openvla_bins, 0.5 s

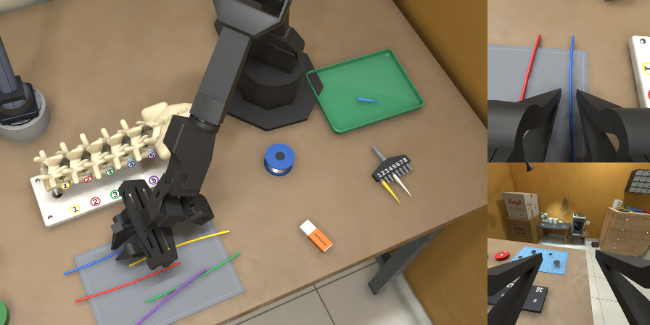R -769 176 771, 46 88 -13, -83 37 -42, 66. L -206 148 1025, -56 57 60, -42 -82 40, 19. Camera 999, 7 -47 -88

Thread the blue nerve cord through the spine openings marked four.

128 128 128 128 128 128 255 130 131 127 127 126 126 0
